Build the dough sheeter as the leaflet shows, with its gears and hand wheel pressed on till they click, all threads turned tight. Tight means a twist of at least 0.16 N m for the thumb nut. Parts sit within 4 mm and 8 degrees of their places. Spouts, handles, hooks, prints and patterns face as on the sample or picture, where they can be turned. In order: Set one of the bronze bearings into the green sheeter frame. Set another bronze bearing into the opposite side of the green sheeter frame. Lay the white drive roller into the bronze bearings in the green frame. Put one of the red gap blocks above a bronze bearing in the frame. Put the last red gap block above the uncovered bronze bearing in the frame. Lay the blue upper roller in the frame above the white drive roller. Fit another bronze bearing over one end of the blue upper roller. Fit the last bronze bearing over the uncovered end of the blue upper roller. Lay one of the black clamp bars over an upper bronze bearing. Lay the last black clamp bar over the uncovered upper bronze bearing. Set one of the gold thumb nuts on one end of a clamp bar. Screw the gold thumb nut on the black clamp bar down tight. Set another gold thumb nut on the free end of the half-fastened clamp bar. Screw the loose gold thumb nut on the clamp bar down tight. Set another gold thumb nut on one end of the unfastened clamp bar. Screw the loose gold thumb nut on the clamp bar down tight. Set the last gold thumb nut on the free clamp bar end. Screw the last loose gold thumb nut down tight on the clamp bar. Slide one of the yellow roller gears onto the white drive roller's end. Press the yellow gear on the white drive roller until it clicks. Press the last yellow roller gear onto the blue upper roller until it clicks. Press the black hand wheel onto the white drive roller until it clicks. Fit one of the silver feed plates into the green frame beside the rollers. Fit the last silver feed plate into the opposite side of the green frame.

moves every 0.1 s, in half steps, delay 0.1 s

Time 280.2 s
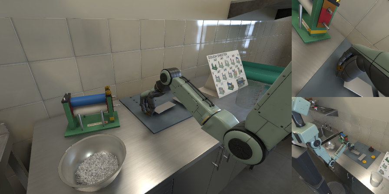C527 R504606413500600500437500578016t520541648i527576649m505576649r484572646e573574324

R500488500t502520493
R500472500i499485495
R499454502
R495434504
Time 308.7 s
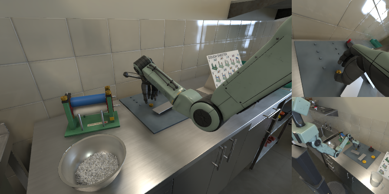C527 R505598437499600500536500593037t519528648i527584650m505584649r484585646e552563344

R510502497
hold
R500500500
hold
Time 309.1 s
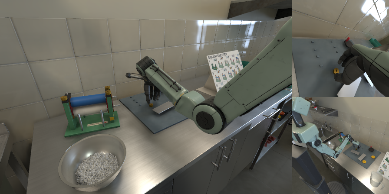C527 R508599436500600500536500593037t519528648i527584650m505584649r484585646e554564342

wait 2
R500508500
R501516498
R501526498
R498530499
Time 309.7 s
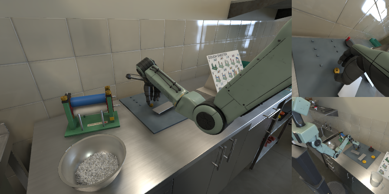C527 R508600436500600500536500593037t519528648i527584650m505584649r484585646e555565342

R498526499
R500516500
R500508500
hold
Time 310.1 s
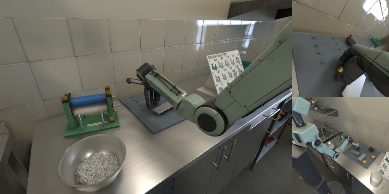C527 R508606436500600500536500593037t519528648i527584650m505584649r484585646e555565341

hold
Rt501501500i500499500m500499500r500497500
Rt501504500i500495500m500496500r500494500
Rt500508500i500492500m500492500r500491500
Rt500510500i500490500m500490500r500494500
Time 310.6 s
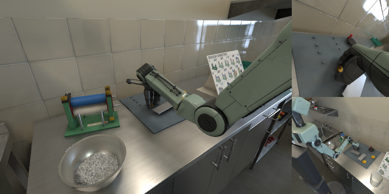C527 R508606436500600500536500593035t519529648i527583650m505583649r484582646e555565341

Rt500509500i500495500m500496500r500494499
Rt500503500i500495500m500496500
Rt501504499i500496499m500499500r500495500
Rt502519494i499487496m500494498
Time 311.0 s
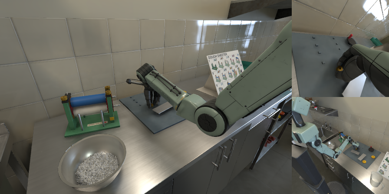C527 R508606436500600500536500593020t519537649i527576650m505576650r484574645e555565341

Rt504533487i499481493m500491496
Rt504531487i499482493
Rt502524491i499483494m501490496r500498500
Rt502521492r500497500
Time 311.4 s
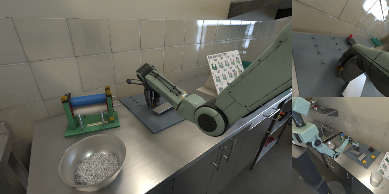C527 R508606436500600500536500593015t520541647i527574650m504575650r484571646e555565341

Rt501519493i499484494
Rt501518494i499486495m501491497
R500492500t501518494
R500480500i500487496
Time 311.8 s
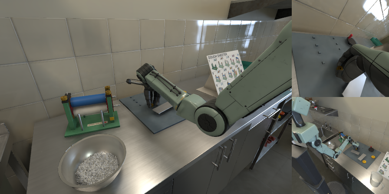C527 R508606436500600500536500593015t520539648i527573650m505575650r484568646e555565341

R497462500
R489446502500498500500
R462436502498490499500
R434432503498484499500
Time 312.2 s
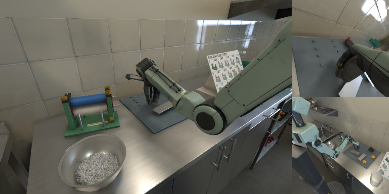C527 R507598436499600500536500593015t520539648i528573650m505575650r484568646e554564342

R417424503498482499500
R409420497497480500500
R410416493499478502500
R412416487499476502500t501517495i498488496
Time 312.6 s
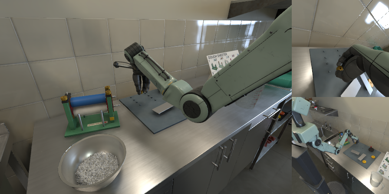C527 R490582436500600499523501597015t519539648i528573650m505575650r484568646e543556349

R414414483500476500500
R412416480500476500500
R407424472499476502500
R404432467499474502500i500490497m501493497
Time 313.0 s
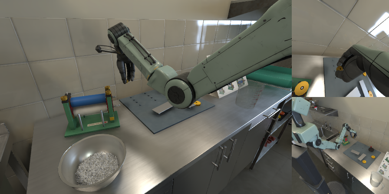C527 R470564433501600499505501600016t519538648i527573650m505574650r484568646e530546353

R398446460500470500500
R396462454502468501500t502517495
R393480447502468501500
R392496441502468501500
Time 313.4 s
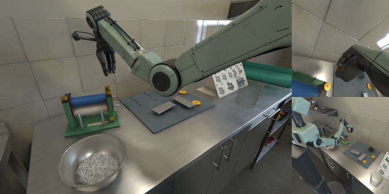C527 R448552424501600499482501598016t519539648i528573650m505575650r484568646e518535352

R396510436502470501500
R401518435500472503500t501515495
R413518436500474503500
R427520441500476503500
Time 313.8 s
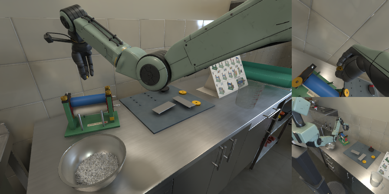C527 R425553410502600500460501592016t519538648i528573650m505574650r484568646e509529346

R446528455499484504500t502516495
R469538471499490504500t502518495m500492497
R486536488t502519494i499489496
R497528498
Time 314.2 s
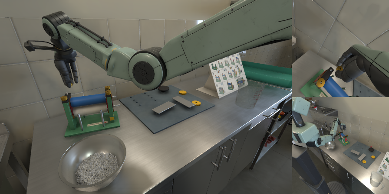C527 R412558400501600500448500586016t520538648i528573650m505574650r484568646e506527342

R502512501t502518494
hold
Rt501517495
R500500500
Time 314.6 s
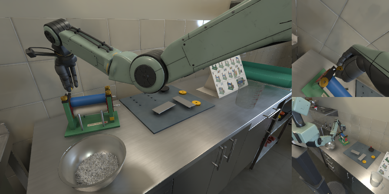C527 R412562400500600500448500585015t520539648i528572650m505574650r484568646e507528341

hold
hold
R497500498i499490497
R493500493503500500500
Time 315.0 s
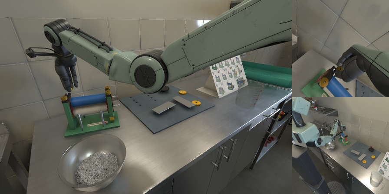C527 R412562400500600500448500585016t519538648i528572650m505574650r484568646e507528341

R486500488506500499500
R485502487506500499500t502516495
R490506493i499490497
R497508498t501515496i499491497m501493497
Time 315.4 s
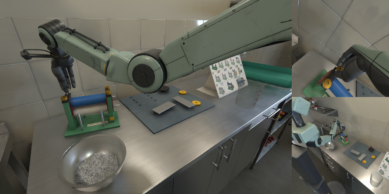C527 R409563398500600503448498585016t519538648i528572650m505574650r484568646e505527340

R500506503
R502504504
R500502500
R497502498
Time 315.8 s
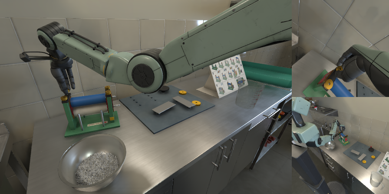C527 R409564398500600503448498585016t520538648i528572650m505574650r484568646e505527339

R500502497
R502500497t501514495i499492497
R504500498
R504498501t501514496
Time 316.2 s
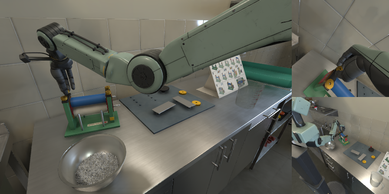C527 R409564397500600503448498585016t519538648i528572650m505574650r484568646e505528339

R502500504t501517495i499490497
Rt502520494i499487496m501491496
R499504502t502521493
R500508500
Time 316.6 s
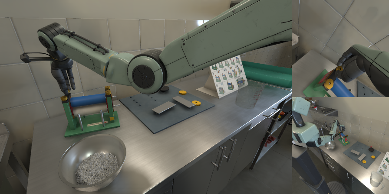C527 R409565398500600503448498585016t520538648i528573650m505574650r484568646e505528339

R501506498t501520494i499488496
Rt501519494
hold
Rt501518494i499489496m501492497
Rt500513496i499492497m501494497
Rt500505499i500497499m500498499
Rt500499500i500500501m499500500
Ri500501500r500501500
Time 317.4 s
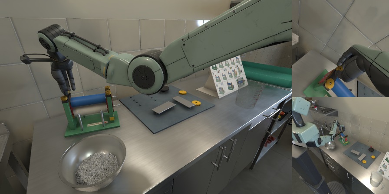C527 R409565397500600503448498585018t520538648i528574650m505575650r484568646e505528339

Rt500499500m500501500r500502500
Rt500499500
R500502500t500497500i500502500m501503500r500504500
Rt500493500i500508500m501507500r500508500
Rt500491500i499513499m501511499r500511500
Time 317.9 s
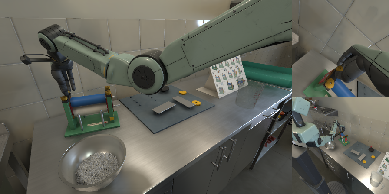C527 R409566397500600503448498585023t520535648i528576650m505577650r484571646e506528339

Ri499510500m500507500r500511500
Ri499504500r500509500
Ri500499500
R499498502i500498500
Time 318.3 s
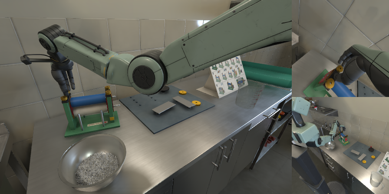C527 R409566397500600503448498585040t520527648i527587650m505586650r484584646e506528339

R500490507497500500500
R500482514494500501500
R497488518494500501500
R491500516
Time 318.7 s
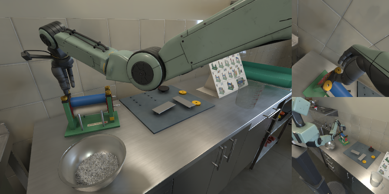C527 R408563399500600501448499585040t520527648i527585650m505586650r484586646e505526341

R477504506
R466502500
R464502514t501505500
R473502532
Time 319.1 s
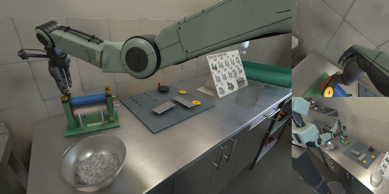C527 R403564401500600500448501585043t519523649i527585650m505586650r484586646e501519342

R495502543t500506500
R519500543
R536502528t497504500
R545502509t496500500
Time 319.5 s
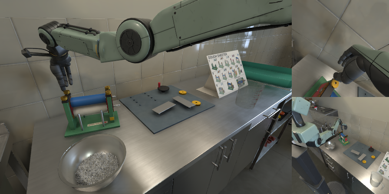C527 R403564408500600500448500585036t521530649i527585650m505586650r484586646e499510347

R539502483
R527504465t498496500
R505502457t500496500
R484502460t502495500
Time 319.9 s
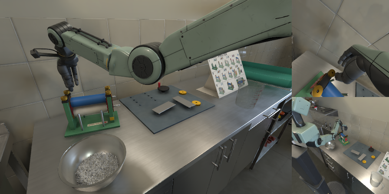C527 R410564405499600500448500585035t517531648i527585650m505586650r484586646e505524345

R466502471t504495501
R456504489t506498501
R459504513t506501501
R473504532t505504500
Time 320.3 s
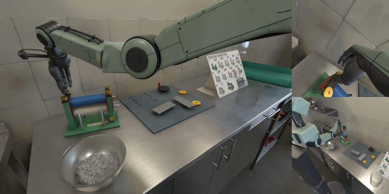C527 R403564401500600500448500585044t519523649i527585650m505586650r484586646e502519342

R495500543
R517498541t500504499
R535498527t497503499
R546500511t492501500
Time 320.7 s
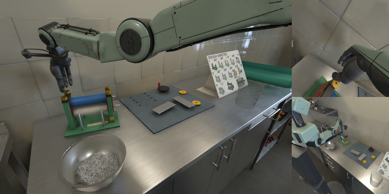C527 R402564408500600500448500585037t527529648i527585650m505586650r484586646e499509347

R540502484t493498500
R530504465t493495501
R508504454t496493501
R487504456t499492501
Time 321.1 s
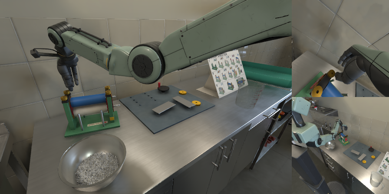C527 R410564405499600500448500585036t517531648i527585650m505586650r484586646e505523345

R468502473t502494501
R457504492t504496501
R461504514t506500501
R473504532t506504500
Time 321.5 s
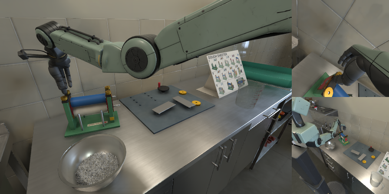C527 R403564401500600500448500585046t516521649i527585650m505586650r484586646e501519343

R496502541t504506500
R517502541t501508499
R535502530t497507499
R547504513t492505499
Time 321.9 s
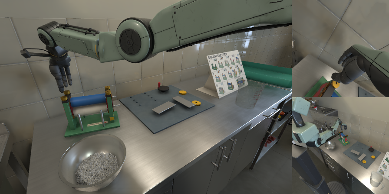C527 R402564408500600500448500585039t527527649i527585650m505586650r484586646e499509346

R544504487t493500500
R531504466t494497500
R509506455t495494501
R487504456t498494501
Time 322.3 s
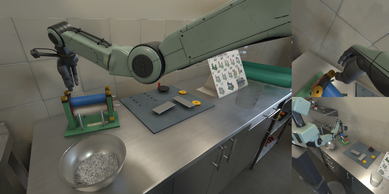C527 R410564405499600500448500586034t517532648i527585650m505586650r484586646e505523345

R468504473t501494501
R458506490t504495501
R462506512t506498501
R474506530t507501501
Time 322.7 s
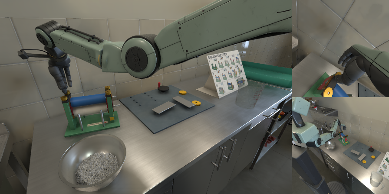C527 R403564401500600500448500585043t514524649i527585650m505586650r484586646e501519343

R496506541t506503500
R516506543t503507499
R534506531t498508499
R547506513t493506499
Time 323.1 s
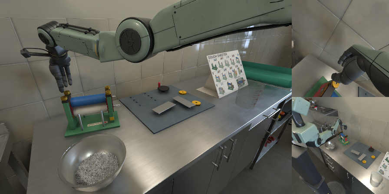C527 R402564408500600500448500585040t527526649i527585650m505586650r484586646e499509347

R544506487t492501500
R531506466t493497500
R508506454t495494501
R485504458t498495501
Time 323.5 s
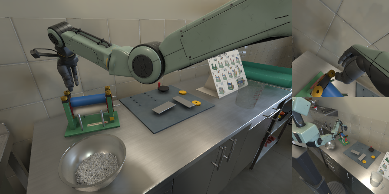C527 R410564405499600500448500586035t518532648i527585650m505586650r484586646e505523345

R470504474t501495501
R460506491t504495501
R460508511t507496501
R472510529t508498501
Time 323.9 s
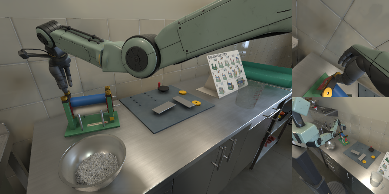C527 R403563401500600500448500585042t512524648i527585650m505586650r484586646e501518343

R492508539t511505501
R510508539t512513500
R525510530t509520499
R536510518t505526498
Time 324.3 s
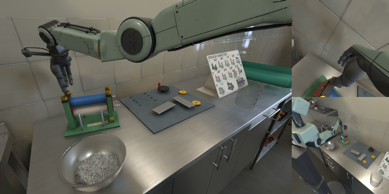C527 R403563407501600499448501585058t523508650i527585650m505586650r484586646e499509347

R536510498t500529497
R532510483t496528496
R515506472t494524496
R499500467t492518496
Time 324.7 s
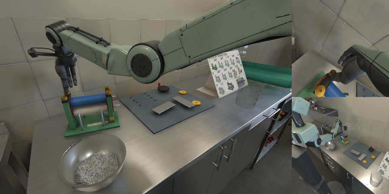C527 R409563404499600499448501585038t530528648i527585650m505586650r484586646e505523345

R494502471t491512497
R497506476t493507498
R501512484t495502500
R503514495t497497501
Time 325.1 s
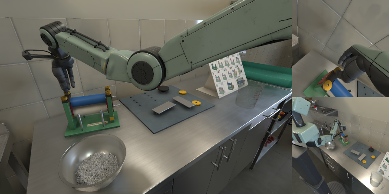C527 R409564398500600500448500585024t519542645i527585650m505586650r484586646e505526341

R502516497t499492503
Rt499488503
Rt500484504
Rt501481504
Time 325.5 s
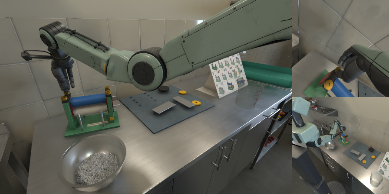C527 R408564398499600500448499585023t517543645i527585650m505586650r484586646e505526340

R504514498t501479504
R505504496t502477504
R503488500t502488502
R500480500t501501500
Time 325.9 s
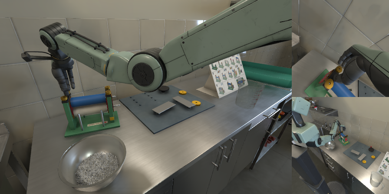C527 R409564398500600500448500585044t519522649i527585650m505586650r484586646e505527340

Rt500506499
R502506501t500506499
R500514500
R500518500
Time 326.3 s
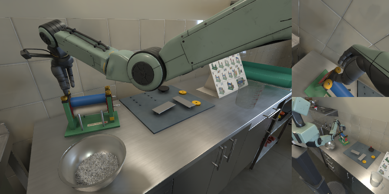C527 R409563398500600500448500585040t519526649i527585650m505586650r484586646e505526340

R500514500
R502508501
hold
hold
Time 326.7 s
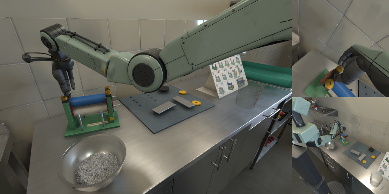C527 R409566398500600500448500585040t520526649i527585650m505586650r484586646e505527340

hold
R500500500500472500500
R501500498500446500500
R503500500500436500500
R502500501500432500500
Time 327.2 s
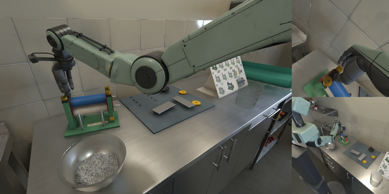C527 R409566398500600500432500573040t520526649i527585650m505586650r484586646e508530342

R502498501499430502500
R502498501499430502500
R502500501499432502500
R502498501497436500500
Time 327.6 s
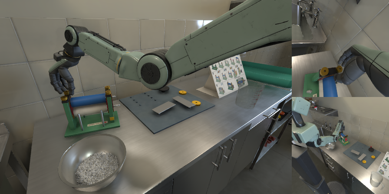C527 R409566398501600501404500530040t520526649i527585650m505586650r484586646e511528350

R502498501497442500500
R502498501499448502500
R500498500499466502500
hold
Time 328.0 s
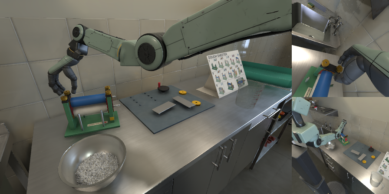C527 R410566398500600500401500485040t520526649i527585650m505586650r484586646e509516358

hold
Rt500501500i500499500m500499500r500498500
Rt500504500i500496500m500496500r500495500
Rt500508500i500492500m500492500r500492500
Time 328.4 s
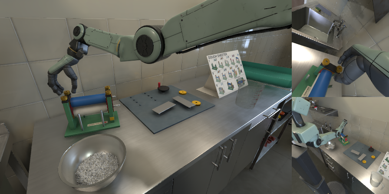C527 R410566398500600500402500480039t520527649i527585650m505586650r484586646e508513360

Rt500510500i500490500m500490500r500490500
Rt500511500i500489500m500489500r500494500
Rt500506500i500495500m500495500r500494500
Rt500498500i500500499m500495500r500495500
